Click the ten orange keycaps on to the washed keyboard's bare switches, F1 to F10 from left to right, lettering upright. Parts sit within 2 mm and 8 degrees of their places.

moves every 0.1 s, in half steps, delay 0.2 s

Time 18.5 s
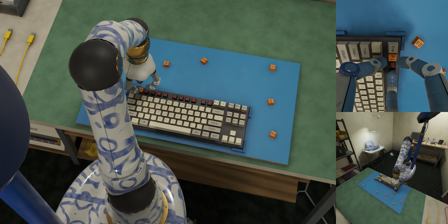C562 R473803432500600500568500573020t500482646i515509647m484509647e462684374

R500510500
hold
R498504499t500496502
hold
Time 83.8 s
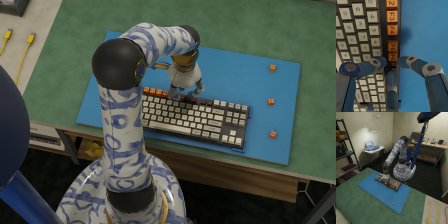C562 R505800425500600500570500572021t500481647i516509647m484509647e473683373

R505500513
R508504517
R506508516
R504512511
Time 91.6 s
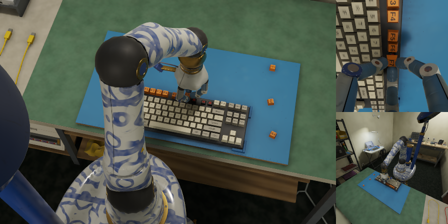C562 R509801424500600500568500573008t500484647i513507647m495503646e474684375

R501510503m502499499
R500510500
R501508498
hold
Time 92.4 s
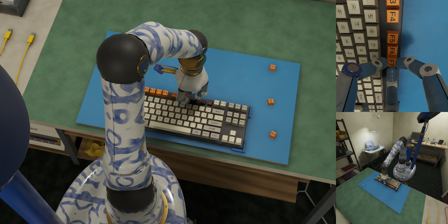C562 R509804424500600500568500574008t500484647i513507647m496503645e475685377

Rt500502499i499498499m500500499
Rt500501500i499500500m501500500
Rt500499500i501500500m499501500
Rt500498500i501501500m498501500
Rt500497500i502501500m497501500
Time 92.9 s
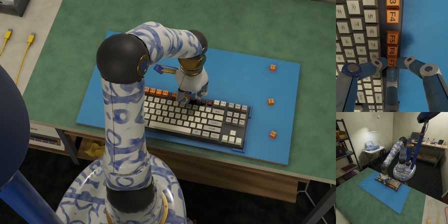C562 R509804424500600500568500574009t500484647i514508647m495503645e475685377

Rt500496500i503501499m497502500
Rt500496500
Rt500495501i501500500
R500498500t500495501
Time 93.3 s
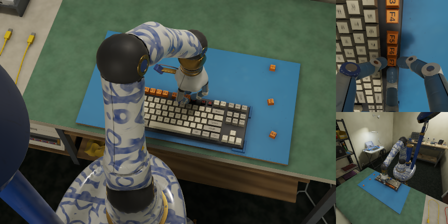C562 R509804425500600500568500574015t500482646i516509646m492505645e475685377

R500496500m499500500
R501492498t500495501
R501488498
R500486500t500497501
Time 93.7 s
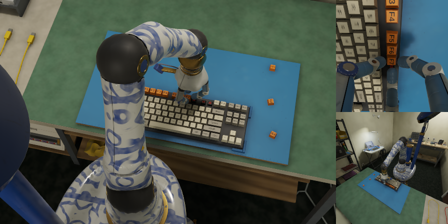C562 R509803425500600500568500574017t500479646i516509647m492505645e475685376

R500486500t500503500m494503501
R500490500t500505500m494504501
Ri499500500m494503501
Rt500503500m497502501
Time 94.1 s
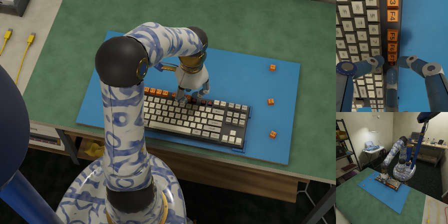C562 R509800424500600500568500574020t500480647i516509647m487508646e475684374

hold
hold
R502500505
R503500512
R504502515
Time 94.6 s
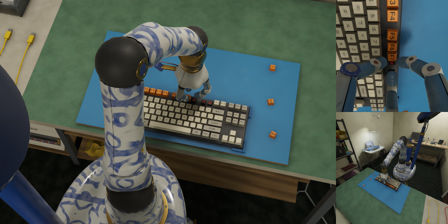C562 R509800425500600500568500574019t500482647i515509647m485509647e475684375

R504506515
R502512510
R501516503
R500516500
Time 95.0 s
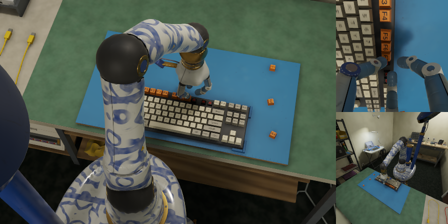C562 R510802428500600500568500574019t500482647i515509647m485509647e475685378

R500514500
R500518500
R502520501
Rt500497502
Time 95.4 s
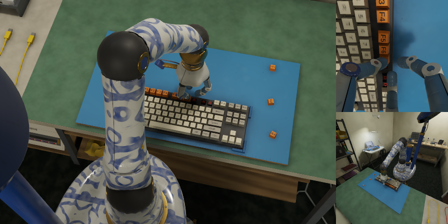C562 R510803428499600499568501574018t500484645i515509647m485509647e475686380

hold
Rt500496503
Rt500495504
R503516504t500493504i502501500m498501500
R503502504t500492504
R504488502504498497500t500491504
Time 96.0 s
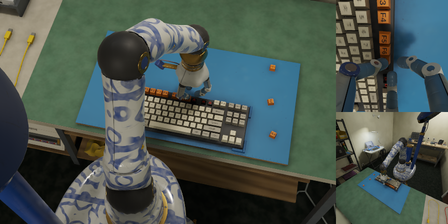C562 R510803428499600499568501574020t500483646i516510647m484509647e475686380

R509482500503492499500t500492503
R521480499501480498500t500499500
R549482499501456498500t500503498
R577482496500430500500t500504498
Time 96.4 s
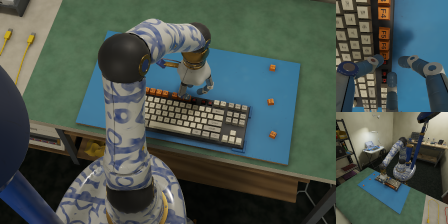C562 R513800428500600500562500579027t500476649i517510647m483510647e476685377

R597488495500412500500
R610498496500402500500
R613500495501398498500
R613500495503394499500t500501500
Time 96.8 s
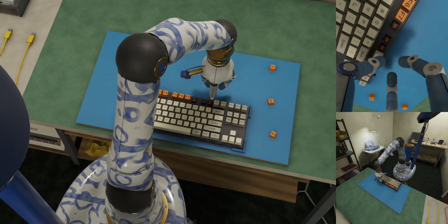C562 R533798427500600500503500600024t500479647i517510647m483510647e487687380

R613504495503396499500
R609512493501400498500
R595522496501412498500e565538513
R574530497501430498500
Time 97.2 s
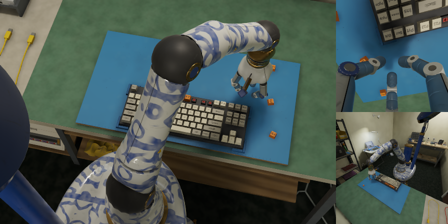C562 R558799425499600500431500572024t500480647i517510647m483510647e504694381

R545526499501458498500
R519516498501482498500
R503508499501494498500
hold
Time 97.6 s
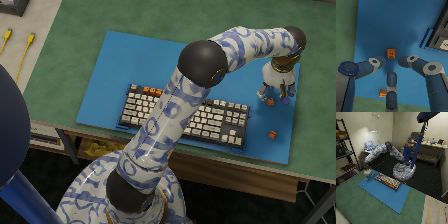C562 R569804425500600500410500543024t500480647i517510647m483510647e513700383

hold
hold
R499512502
R500524504500502500500
R500526504
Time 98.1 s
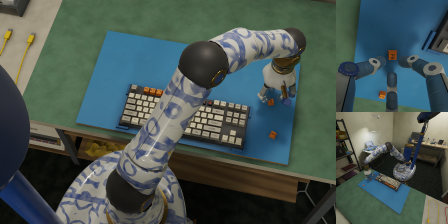C562 R569805425500600500410500543024t500480647i517510647m483510647e513700384

R499522502500502500500
R500518500
R500512500
hold
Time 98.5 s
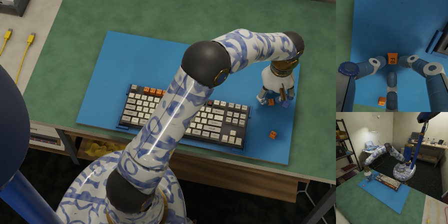C562 R569811425500600500410500545024t500480647i517510647m483510647e514703385

hold
Rt500506500i495497500m505497500
hold
hold
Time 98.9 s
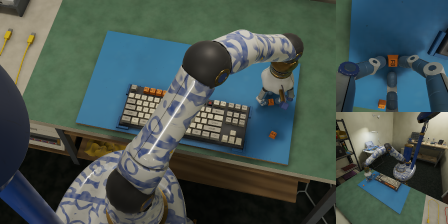C562 R569811425500600500410500545022t500481647i517510647m484509647e514703385

R497504501t500507499i495497500m505497500
Rt500502499i499499500m505497500
Ri500499499m505497500
Rm505497500
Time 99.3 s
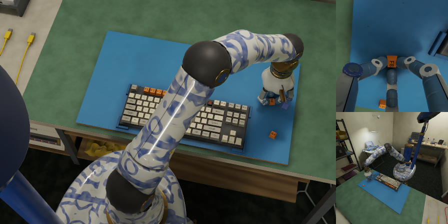C562 R569811425501600500411501545013t500484648i513508648m490506647e514703385

Rm505497499
Rt500505498i494496498m503498498
Rt500506498i493496497m503499497
R494500499500504500500m502500498
